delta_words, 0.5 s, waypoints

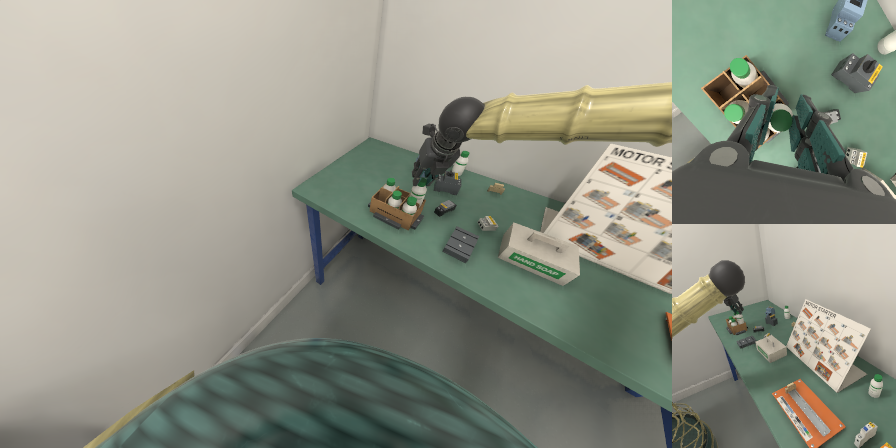R 264 400 575, 2 90 43, 100 -1 -3, 27. Base. Camera 557, 0 73 68, 100 0 0

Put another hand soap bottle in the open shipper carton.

R down 40 close 6 B500500500
